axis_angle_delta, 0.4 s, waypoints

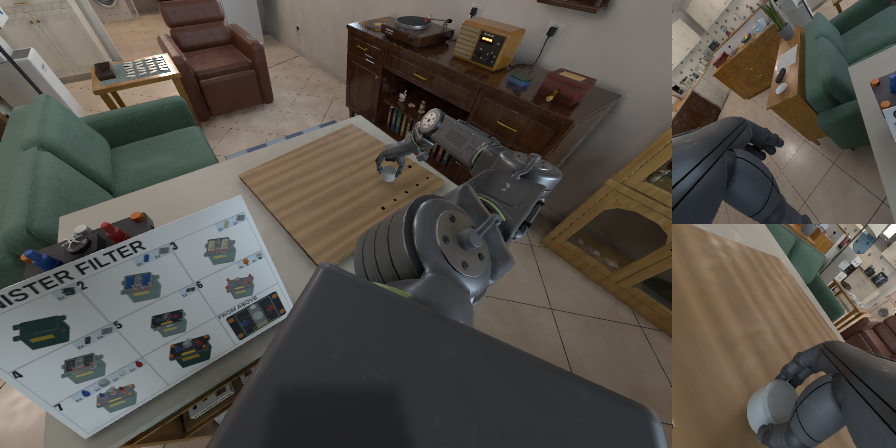R 217 -707 888, 0 0 -100, 100 1 0, 39, tips 12 13 104, 20 64 105, 5 66 105, -9 34 51, -18 33 46. L 514 241 1244, 0 0 -100, -100 0 0, 81, tips 13 10 103, 18 -89 104, 3 -90 105, -11 -90 102, -24 -88 86. Base. Head -63 52. Camera 86 -70 1410, 28 -55 -78, -89 -45 0

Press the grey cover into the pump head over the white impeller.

right position: 5.5 7.9 4.0; rotation: 0.08 0.52 -0.85 0.8; gripper: 2.5; thumb: 0.3 3.1 -0.9; index: -0.2 -1.5 -0.3; middle: 0.0 -1.5 -0.4; ring: 0.0 0.1 -0.3; little: 0.0 0.1 -0.3
left position: 0.0 0.1 0.0; rotation: -0.82 -0.58 -0.02 0.1
base: 0.0 0.0 0.0
head: 0.1 0.0
